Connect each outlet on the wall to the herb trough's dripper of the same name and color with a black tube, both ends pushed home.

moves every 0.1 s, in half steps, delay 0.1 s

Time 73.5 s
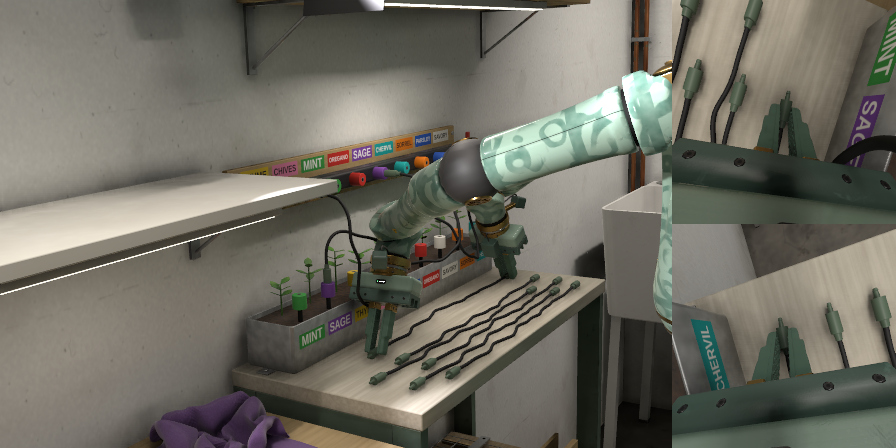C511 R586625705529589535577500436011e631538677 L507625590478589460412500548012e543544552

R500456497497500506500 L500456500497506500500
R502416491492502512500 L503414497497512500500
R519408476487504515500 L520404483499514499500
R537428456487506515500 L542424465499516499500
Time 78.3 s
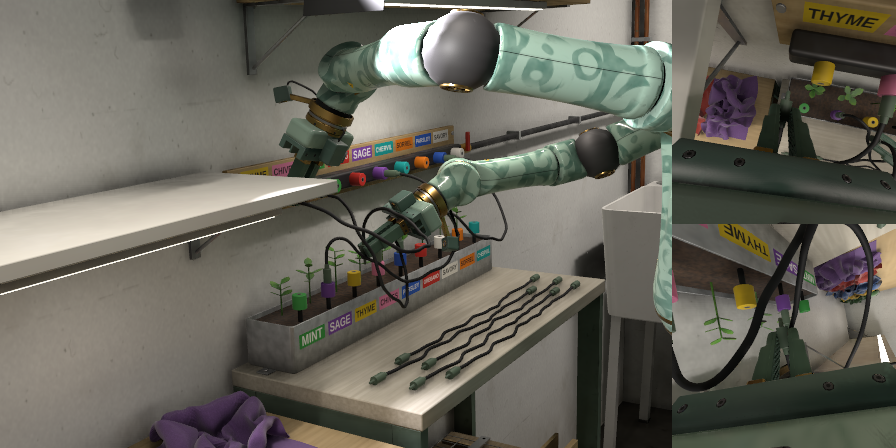C511 R505585610420546461543500410011e618553654 L476557576454588513556518581012e534502505

R500500500 L501498499
hold
hold
L501498499
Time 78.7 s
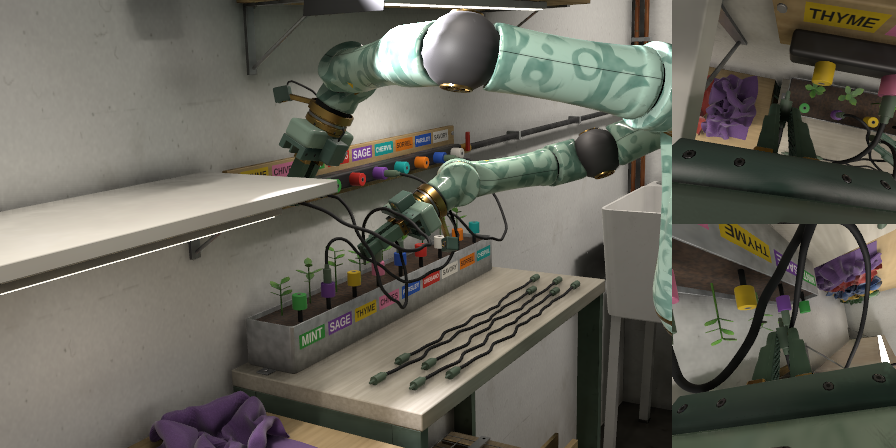C511 R505586610420546461543500410011e618553654 L476557575454588512555518581012e534502505

hold
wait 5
R491502516 L511504518
R482504535 L520508537
R478506539 L521510543
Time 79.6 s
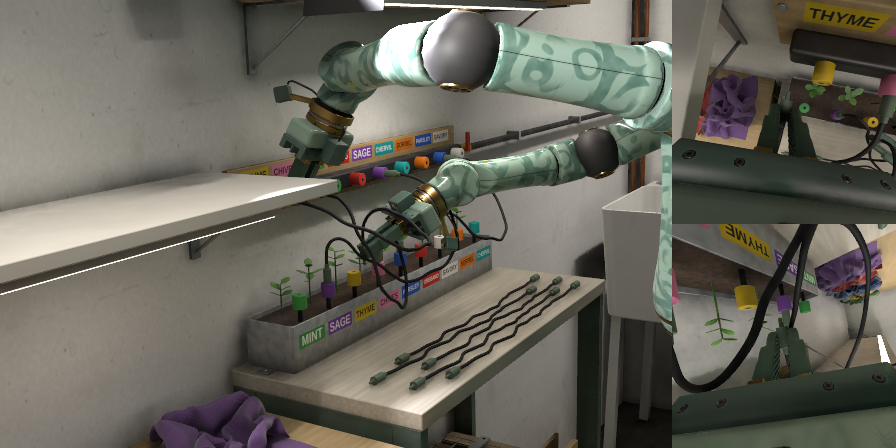C511 R505586611420546462543500410011e618552654 L476558576454588513555517581012e534502505

R482508532 L516508536
R490510518 L504504522
R497514506 L492500512
R501516501 L488500511
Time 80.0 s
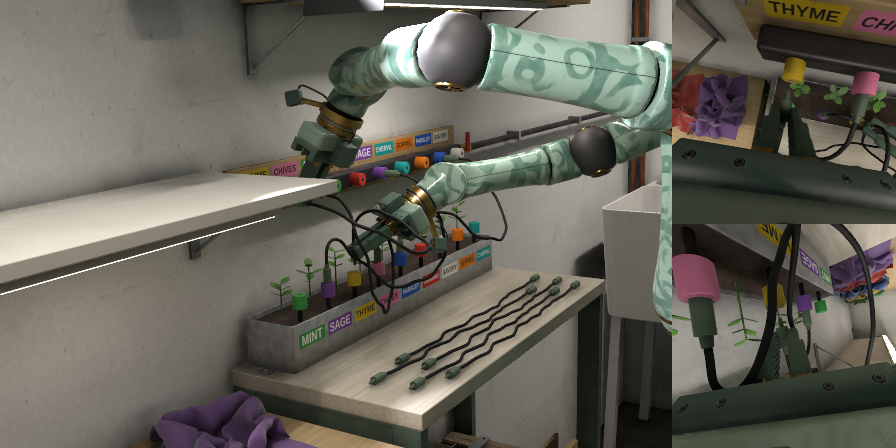C511 R501588618420546461544500410011e616551651 L479559584454588512555518581012e533502511

R501516501 L488500511
R500516503 L486500509
R500516500 L486498509
R501514499 L489500506
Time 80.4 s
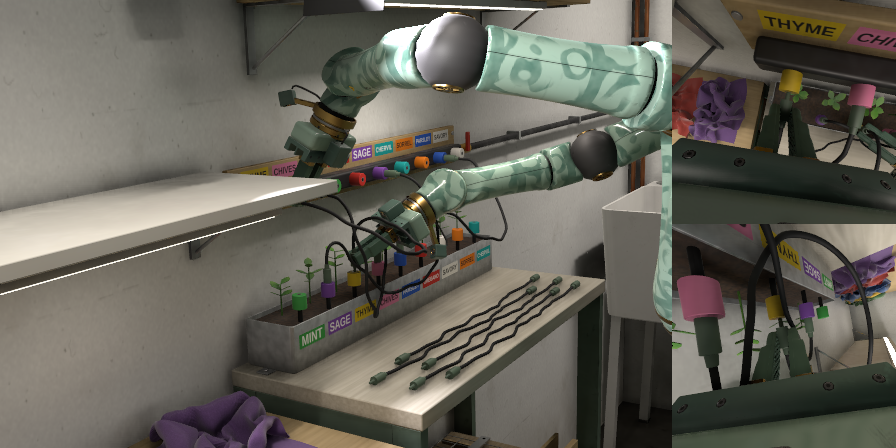C511 R501591618420546462543500410011e616553650 L477559586454588512555518581012e533502514

hold
hold
hold
hold
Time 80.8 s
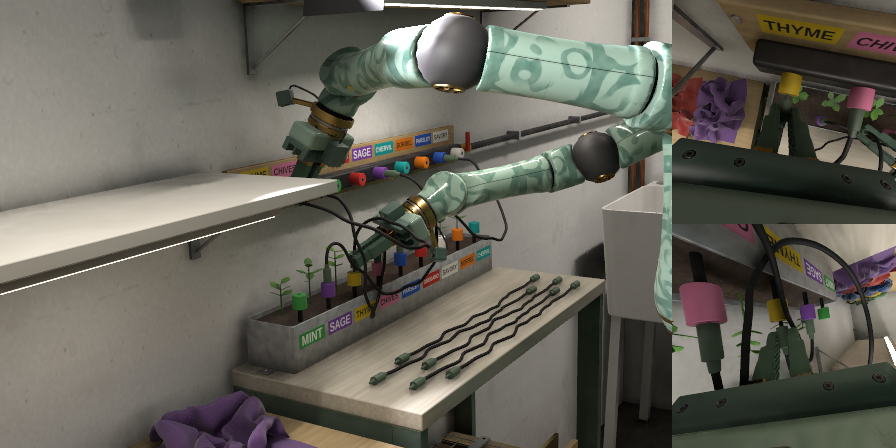C511 R501592618419545462543501410011e616554649 L476559586454588512555518581012e533503516

R501520499500498494500 L486500509
R500530500500498492500 L478500515502500504500
R499534499500500492500 L474500517503502506500
R499538499 L473502518505502507500
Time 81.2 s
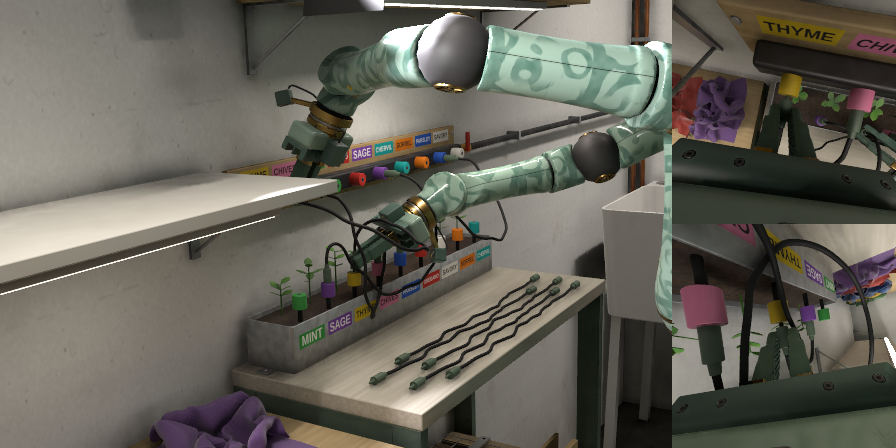C511 R501592618419545462543501410011e615554648 L476559586455589511555518582012e533503517

R499540499499498489500 L470502519
R499542499 L470502519505502507500
L470502519
R500538500
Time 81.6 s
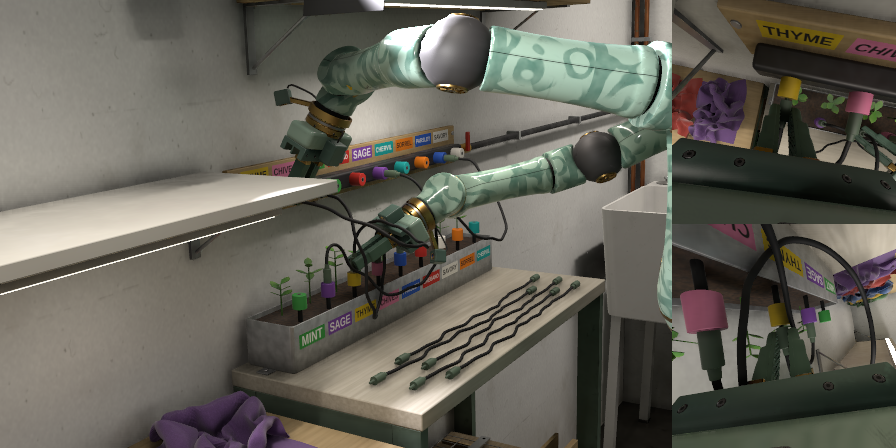C511 R501593618419546463543501409012e614554646 L475559587454588512555517582012e533503518

hold
hold
R500538500 L481502512
R500540500 L482502511
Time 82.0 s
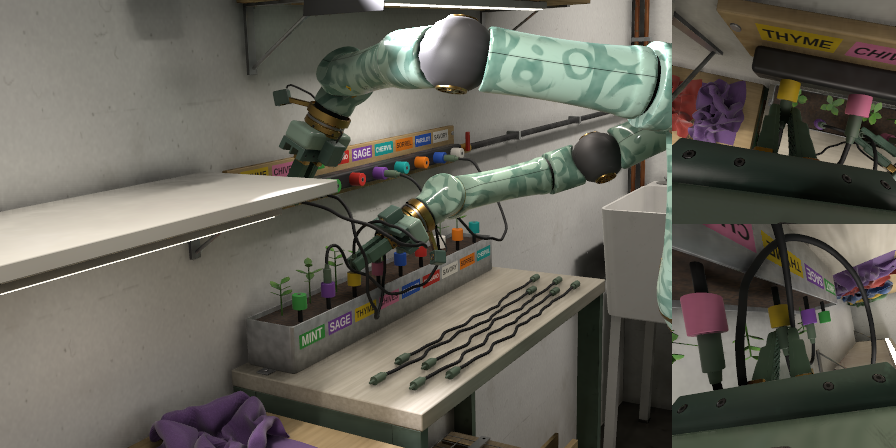C511 R501594618420546462543500410012e614554646 L475559587454588512555517582012e533503518

L485502511
R501536501 L486502509
R501518501501500496500 L493502505500502500500
R504500501500500500500 L503500500499502499500
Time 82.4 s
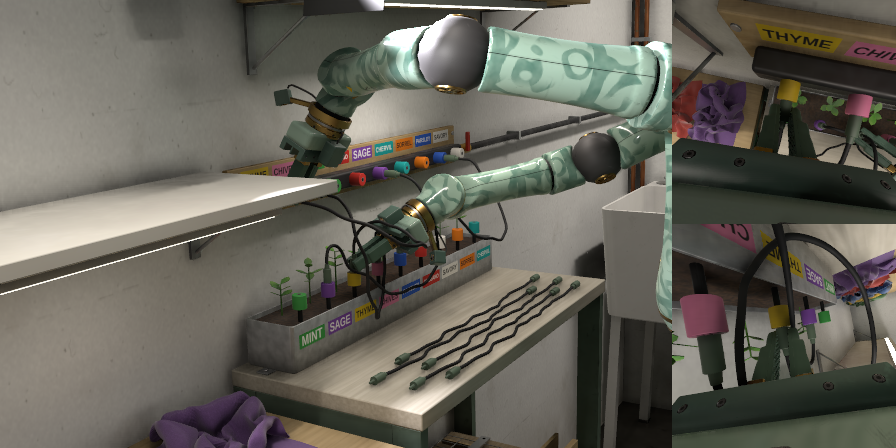C511 R501594618420546462543500410012e614554646 L475559587453587513555518582012e532503517

R504496501 L506500497499500499500
hold
hold
R503496500501498501516 L504502498499500499516
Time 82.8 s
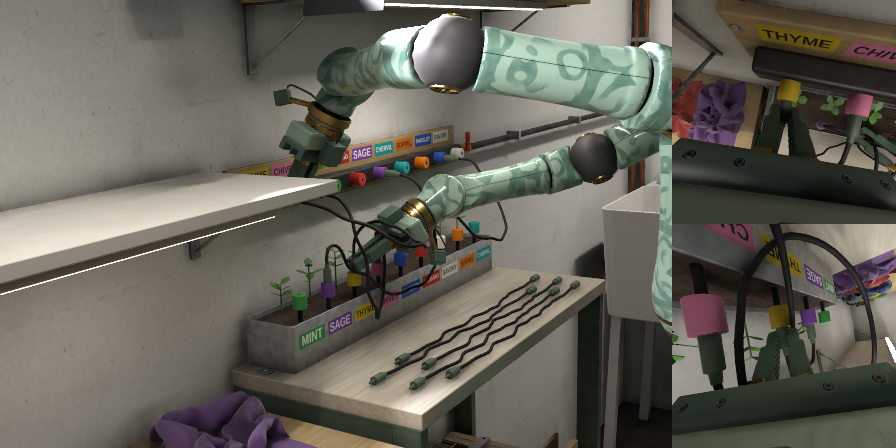C511 R501594618420546462543499410012e615554649 L475559587454588513555518581012e533502516

hold
R504498501
R501500501
hold
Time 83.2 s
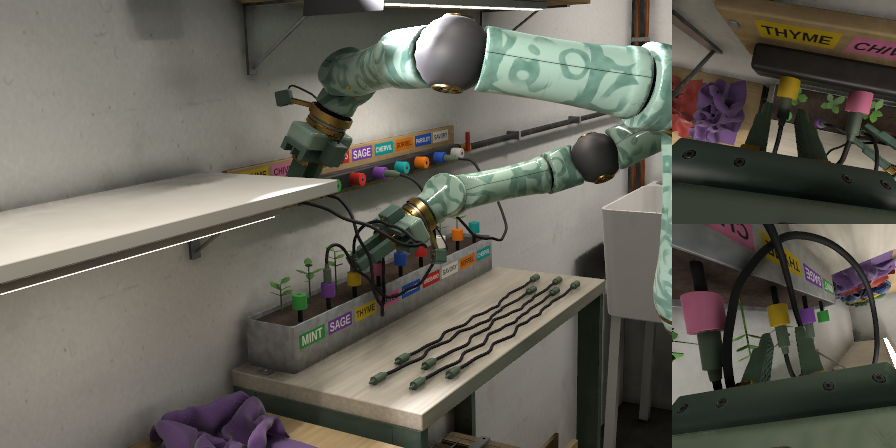C511 R501593618420546462543500410027e616554649 L475559587454588512555518581028e533503516

hold
hold
hold
R530472506500500500494 L521472495500496500494
R560444505501500499493 L543450488500492500493
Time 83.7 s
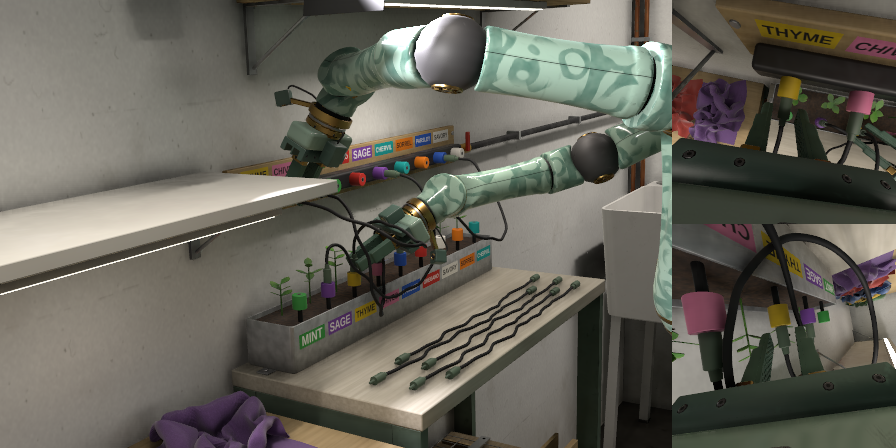C511 R501593618420546462543500410027e616554649 L475559587454588512555518581028e533503516

R570422494503498497500 L557452487501488501500
R562412473501498496500 L559474486501484501500
R549406458503498494500 L553492483503480500500
R544404454503498494500 L550500483503478500500
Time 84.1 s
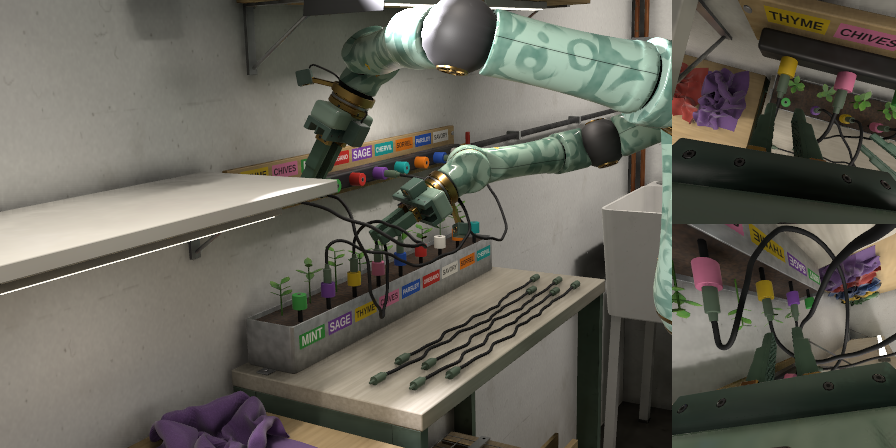C511 R511581618420547462543501410020e623548665 L484552585453588510550518585021e534497511

R546408458505496494500 L553502486503478500500
R552416466507496493500 L556502486503478500500
R557428479508496491500 L556500483503476500500
R563444490508496488500 L551502482501476499500
